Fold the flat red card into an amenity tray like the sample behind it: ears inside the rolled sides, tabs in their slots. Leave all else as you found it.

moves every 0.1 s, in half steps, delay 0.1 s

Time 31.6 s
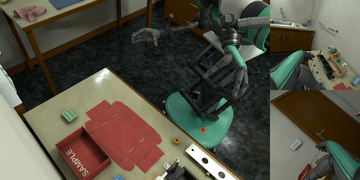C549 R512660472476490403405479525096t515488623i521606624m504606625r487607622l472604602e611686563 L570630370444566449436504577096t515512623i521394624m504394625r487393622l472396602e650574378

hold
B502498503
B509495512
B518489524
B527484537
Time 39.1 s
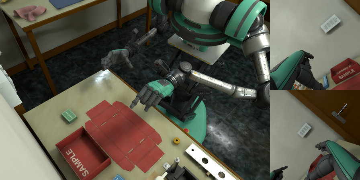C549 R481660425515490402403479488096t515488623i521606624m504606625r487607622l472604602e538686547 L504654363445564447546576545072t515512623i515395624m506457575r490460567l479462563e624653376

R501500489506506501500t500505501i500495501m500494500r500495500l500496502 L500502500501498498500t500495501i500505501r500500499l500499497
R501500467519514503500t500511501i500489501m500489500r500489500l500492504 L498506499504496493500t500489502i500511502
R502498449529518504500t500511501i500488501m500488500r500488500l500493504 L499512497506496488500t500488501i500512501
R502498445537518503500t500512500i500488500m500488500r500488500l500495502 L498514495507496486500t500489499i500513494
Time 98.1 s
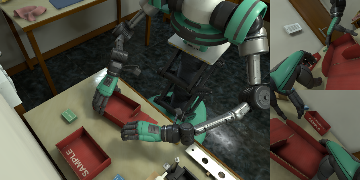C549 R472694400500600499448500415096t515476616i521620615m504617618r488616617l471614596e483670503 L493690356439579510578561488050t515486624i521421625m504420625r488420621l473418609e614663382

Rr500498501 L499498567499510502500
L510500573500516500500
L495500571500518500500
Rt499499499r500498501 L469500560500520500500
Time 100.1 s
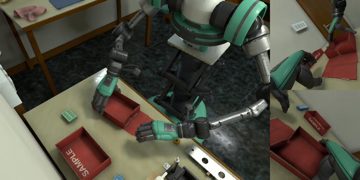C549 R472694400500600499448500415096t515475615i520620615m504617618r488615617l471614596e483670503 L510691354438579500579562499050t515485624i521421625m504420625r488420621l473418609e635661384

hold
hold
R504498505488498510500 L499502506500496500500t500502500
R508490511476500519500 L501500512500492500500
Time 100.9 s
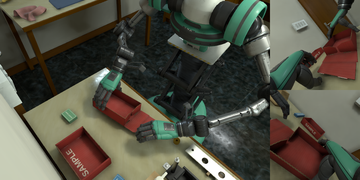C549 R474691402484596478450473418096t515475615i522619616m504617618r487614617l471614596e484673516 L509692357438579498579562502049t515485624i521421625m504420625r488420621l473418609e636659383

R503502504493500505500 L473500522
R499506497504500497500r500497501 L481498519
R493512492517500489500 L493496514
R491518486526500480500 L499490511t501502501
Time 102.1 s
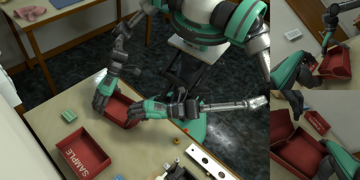C549 R472694400500600500448500415096t515475616i521620615m504617618r488614618l471614596e482670503 L500679376439579508578561488052t515487625i521421625m504420625r488420621l473418609e629653377

L471494543502520501500
L484496530500514500500t500499499i500502500m500502500r500502500l500502500
L525494495501502503500t500495499m500501500r500506500l500505500
L569496462501494503500t500492499i500503500m500501500
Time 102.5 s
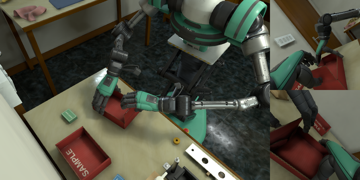C549 R472694400500600500448500415096t515475616i521620615m504617618r488614618l471614596e482670503 L496677384441579516576561479049t515486624i521422625m504421625r488421621l473420609e626655378

L596506441502484505500
L595514439502480505500t500493500i500504500m500503500r500501500
L586528443501478503500t500493500i500505500m500504500
L574534448500478500500t500493499i500505500m500505500r500502500l500502500
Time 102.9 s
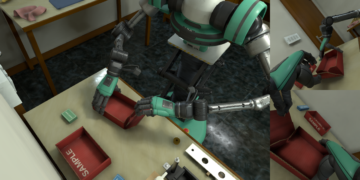C549 R472694400500600500448500415096t515475616i521620615m504617618r488614618l471614596e482670503 L513678373436576510576564488037t515477624i521426625m504423625r488425621l473423609e645653383

L556542461500482496500t500503500i501501500e545484517
L536544474499488493500t500505501
L512544490501494494500i500499500
L495540502
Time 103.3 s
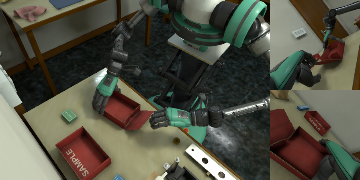C549 R472694400500600500448500415096t515475616i521620615m504617618r488614618l471614596e482670503 L524687366438578502578562496035t515477624i521428625m504427625r488427621l473425609e651652386

L490524506t500501500
hold
L498500499
hold
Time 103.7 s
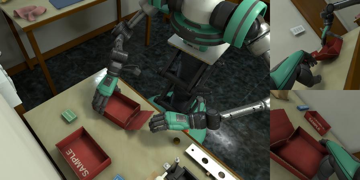C549 R472694400500600500448500415096t515475616i521620615m504617618r488614618l471614596e482670503 L522691366438579503579562497036t515479624i521428625m504427625r488427621l473425609e650654386

hold
hold
L484500514501510507500t500503500i500497500m500497500r500497500l500497500
L466496527502518514500i500496500
L452482532501528516500t500504500i500495500m500496500r500495500l500496500
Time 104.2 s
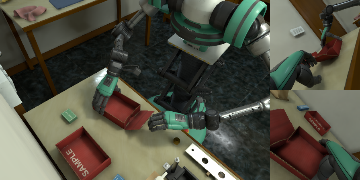C549 R472694400500600500448500415096t515475616i521620615m504617618r488614618l471614596e482670503 L519691369435576507575565492041t515481624i521426625m504425625r488425621l473423609e647660388

L448468527501532512500r500497500
L444466525501534507500e429516481
L443476527501534503500
L448488527500536500500
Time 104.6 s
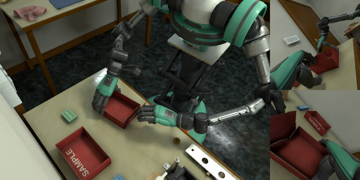C549 R472694400500600500448500415096t515475616i521620615m504617618r488614618l471614596e482670503 L508685375434572522568570476045t515483624i521423625m504423625r488422621l473421609e633665386

L451498524500534500500
L455506522501532498500
L460510517499530497500t500499500i500501500m500501500r500501500l500501500
L469514516496520491500t500495499
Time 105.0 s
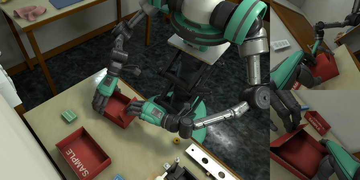C549 R472694400500600500448500415096t515475616i521620615m504617618r488614618l471614596e482670503 L500685380442572537561569461044t515483624i521425625m504423625r488422621l473421609e616666384

L477514513491508486500t501490499i500503500m500502500r500502500l500502500
L486514511486500479500t501484497i500507499m500503499r500502500
L488514510482498475500t501485497i500508499m500504499r500502500l500502500
L490514506478498468500t499507501i500499501m500501501e487460473
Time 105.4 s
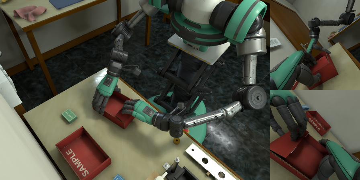C549 R472694400500600500448500415096t515475616i521620615m504617618r487614618l471614596e482670503 L497688382453582532568557454029t516471622i521429624m504427624r488425621l473423609e612662381

L490514506476500467500t499508502i500497501m500500501r500502500l500502500e480456474
L490516506478500468500t500503502i500498501m500498501r500506500l500506500e475460478
L494518503480500469500t501494500i500503500m500501500e473466484
L495518502479500471500t501493499m500501500
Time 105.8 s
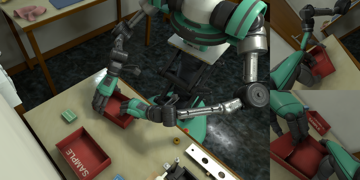C549 R472694400500600500448500415096t515475616i521620615m504617618r488614618l471614596e482670503 L496692383472594519578534447034t515475624i521428626m504426625r488430621l473428609e607654377

L496516500481500472500t500494499i500505499m500503500r500503500l500503500
L497518501481500472500t500495499r500503500
L497518501481500472500r500501500
L497516501482500475500t500496499i500502500m500502500r500501500l500502500
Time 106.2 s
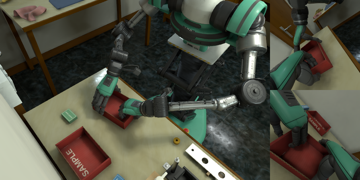C549 R472694400500600500448500415096t515475616i521620615m504617618r488614618l471614596e482670503 L496695383491599506582510444026t515471624i521432625m504429625r488432621l473431609e601649375

L501514498485500477500t500495499i500503500r500502500
L504510497492500489500t500495499i500504500m500502500
L507506495501500503500t500494499i500504499m500502499r500502499l500501500
L510506494506500510500t500493499i500506499m500503500r500503499l500502500
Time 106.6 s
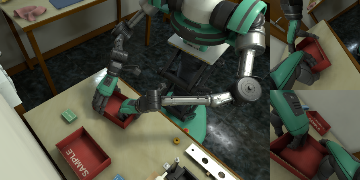C549 R472694400500600500448500415096t515475616i521620615m504617618r488614618l471614596e482670503 L497696382499600500583500444021t515468623i521433625m504431625r488433621l473432609e598647375

L511504492510500512500t501493499i500507499m500503500
L508504493508500511500t501494498i500508498m500503499
Rt498500500i499497502r500497501 L507502495506500510500t501492498i500509498m500504499r500504499l500502500
L505502496505500507500t501492498i500510498m500505499
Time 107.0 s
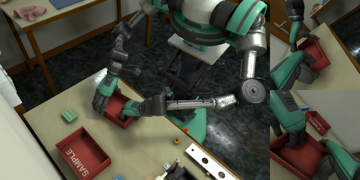C549 R473694400500600500448500414096t516475616i521620615m504617618r488614618l471614596e482670503 L498697382492600505582509444015t515464622i521434625m504433625r487434621l473435609e602650375

L505502496t501491498r501504499
Lt501490497i499511497m500505498r501504499l500502500
Lt501488496i499512496m500506498
Lt501488496i499512496m500506498r500504499l500502500
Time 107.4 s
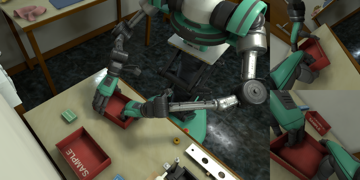C549 R473694400500600500448500414096t516475616i521620615m504617618r488614618l471614596e482670503 L498697381491599506582511444011t515462623i521437625m504435624r488436621l473437609e603650375

Lt502487495i500512496r500504499
Lt502487495m500505499r500504499l500502500
Lt502486495i500511497m500504499r500504499l500501500
Lt502486495m500504499l500501500
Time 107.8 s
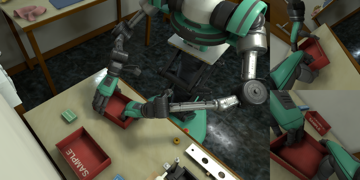C549 R473694400500600500448500415096t515475616i521620615m504617618r488614618l471614596e482670503 L499697381491599506582511444003t516459622i521442624m504440623r488439620l473438609e603650375

Lt502485494i499509497m500503499r500500501
Lt502483493i499511496m500504499
Lr500501500l500501500
Li500512496
Lt502483493m500505498r500502500
hold
Lt502482492l500502500
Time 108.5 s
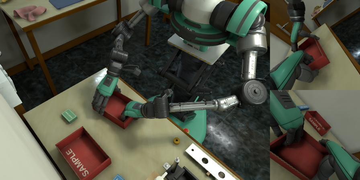C549 R472694400500600500448500415096t514475616i521620615m504617618r488614618l471614596e482670503 L499697381490599506582512444001t515458622i521443624m504441624r488440621l472439609e603650375

Lt502484493i499511496r500502499l500501500
R500510500 L499500502496500503500t501492497i500505498m500502499r500501500
R499514502 L499500502491498504500t500501500i500499500m500499500r500499500l500499500
R501518503 L501500503481498506500
R499522502 L502498505473498509500t500499500e523486490
R500524500 L502496505467498512500i500501500
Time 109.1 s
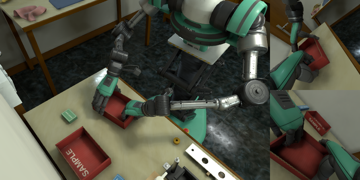C549 R472695400500600499448499415096t514475616i520621615m504617618r488614617l471614596e483670503 L499696381487599498582509444005t515460623i521441624m504440624r488439621l472438609e606649374

Rt501503501i500495503r500499500 L502492505465496516500m500501500r500501500
R499522502 L500488504465496520500
L502488505467498521500t500504501i500498500m500499501l500502500
Rr500499500 L503490504475498523500m500503501r500504500l500505500
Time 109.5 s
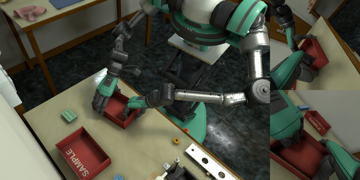C549 R472695400500600500448500415096t515477616i521622615m504617618r488615617l471614596e483670503 L499694382476593473583505444005t515461623i521441625m504440624r488440621l472438609e613648373

Rt499501501r500500501 L504496502486498527500i500498501l500505500
R499516502t500500501i500498501r500500501 L503502499497498523500t500502501i500498501m500504501r500499500l500506500
R500510500t500500499i499500500r500499500 L502504496504500518500t501496499i500501499m501500499r500502499l500499500
R500506500t499499499i500501499m500501499r500500499l500501499 L501502494506500510500t501489496i500505498m501502498l500498500
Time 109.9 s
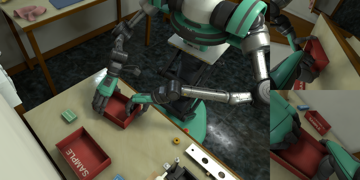C549 R472695400500600500448500415096t515477617i521623614m504617618r488616617l471614596e482670503 L499693382462586465582514444010t515464624i521438626m503442626r487440622l472445609e619650374

R500500500t497498499i500501499m500502498r500501498l500502498 L500502496t502483493i499508497m501504497
Rt498497499i500502499m500503498r500502498l500503497 L499508497t502486495m500504498
Rt499497498i500501498m500503498r500502499 L500516500m500505498r501505498
Ri500501499r500502499 L500524500502500501500i500504499
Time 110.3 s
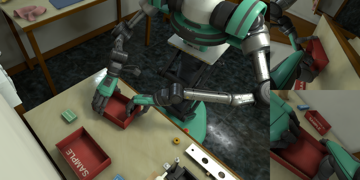C549 R472695400500600500448501415096t513474615i521625612m504619616r488618614l471616593e482670502 L499694382459585467581518444002t515460623i520443623m504441625r487440622l472442609e620650374

Rt501498498r500501500 L501532498m500504498
Rt501498499 L501536498
L501538498505500496500r500504499l501501500
Rr500499500 L501540498r500502499
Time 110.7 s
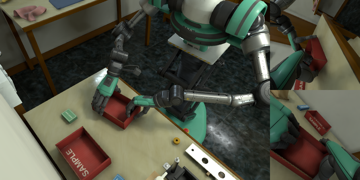C549 R473694400500600500448500415096t513473614i521626611m504621615r487620614l471617592e483670503 L499696382457584467581519444002t513459622i520443624m504442624r488440622l470440610e621651375

R498502499i500499501 L499536497t504487495m500503499l503504499
Rt501500500r500498500 Lr500502499
Ri500498501
hold
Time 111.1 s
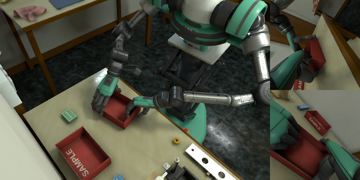C549 R473694400500600500448500415096t514473614i521626611m504621615r487619613l471617592e483670503 L499697382457584468580520444002t512460623i520444623m504442624r487440621l470438610e620651375

Rr500499501
Ri500498501
Rt501496497i500502498m500504497r500504497l499504496 L502530496t503491497i500502499m500502499r500501500l502503499
Rt501495497m500505497r501505496l499505495 L502516496t501498500i500501500m500501500r500501500l500501500
Rt501496497i500501498m500504497r500508494 L502504496t500501500i500499500m500499500r500499500l500499500
R496498498i500499500r500505497 L499500497t500502500i500499500m500498500r500499500l500499500
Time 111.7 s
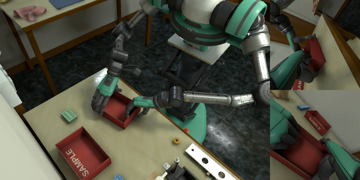C549 R472695400500600500448500415096t515468611i521627609m504626612r488625609l470621588e482670503 L499697382458585469581519444004t512461623i520443623m504442624r487440621l470437610e620651375

R498494499t500499499i500499501r500502499l500501499 L501500498t500502500i500498500m500498500r500498500l500498500
R500492500i500499501 L500498500t500502500i500497500m500497500r500497500l500497500
R502486501500498500500t500502502i500497503m500498502r500498502l501499502 L500492500t500503500i500496501m500497500r500496500l500496500
R496470503500494500500t500503502i500499500m500499500 L500478500t501507500i501494501m500495500r500496500l501494499
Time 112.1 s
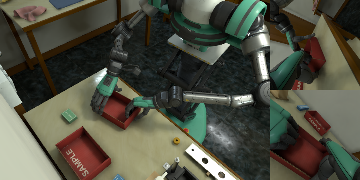C549 R472693400500600500448500414096t515468611i521626611m504626612r488627609l470622588e482669503 L499696382459586469581518445010t512464623i520440623m504438624r487436621l470434610e620651375

R494454503500492500500t500501500i500499500m500500501l500500501 L500462500t502507501i501494502m500496501r500497500l502496499
R494444503500494500500t500501500i500498501m501500500r500498501l500499501 L500438500t502507501i501495501m500496501r500497500
R496438507t500505503i500496503m500498501 L506420501t502504501
R495430518494500503500t500511506i500493504m500496501 L526406498502500501500
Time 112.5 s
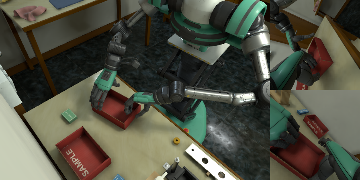C549 R471683401500600500452500412096t515471612i521623612m504625613r488624610l471618591e480666501 L499685382459586469581519445024t514472624i521433625m504433625r487432621l472430609e621647373

R494422533487500507500t500512507i500493504m500496502 L551408497503502504500t501501500e553452489
R499428549481500510500t500496498i500502499m500500501 L575418503504506509500t500501500i500500501
R504438558476500512500t500495498i500503499m500501500 L589430510506508510500
R508452563472500515500t500491495i500505498m500502500e494500589 L600444516508508511500
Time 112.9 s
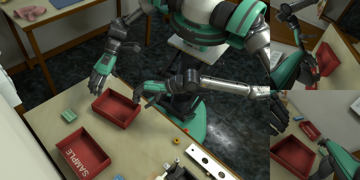C549 R471669409494599488452486413096t515474615i521621614m504622614r488624610l472618592e477665510 L512668382454584472578524443026t515473624i521433626m504433625r487432621l472430609e635638373

R508460563472500515500t500496498 L591456516508506511500
R509468561474500516500 L556476509505504507500
R509476552477500513500
R504488531486500509500 L500502500
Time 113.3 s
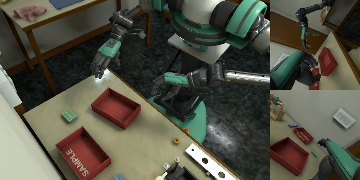C549 R472661420483594469455465418096t515471613i521623613m504624614r488624610l471618592e478664529 L524662385448582476575530441026t515474624i521433626m504433625r487432621l472430609e649631377

R502498510
hold
hold
R500500500
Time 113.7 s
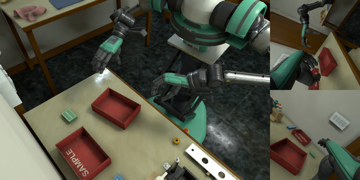C549 R472661421482593467455463419096t515470613i521623613m504624614r488624610l471618592e478664532 L524662384449583477575530441026t515474624i521433626m504433625r487432621l472430609e649631377

hold
hold
hold
hold
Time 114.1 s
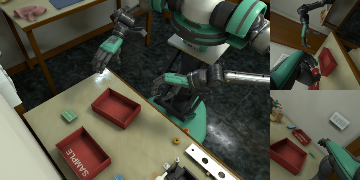C549 R472661421482593467455463419096t515470613i521623613m504624614r488624610l471618592e478664532 L524662385449583477575530441026t515474624i521433626m504433625r487432621l472430609e649631377

hold
hold
hold
hold
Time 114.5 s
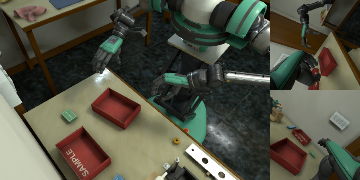C549 R472661421482593467455463419096t515470613i521623613m504624614r488624610l471618592e478664532 L524662385449583477575530441026t515474624i521433626m504433625r487432621l472430609e649631377

done
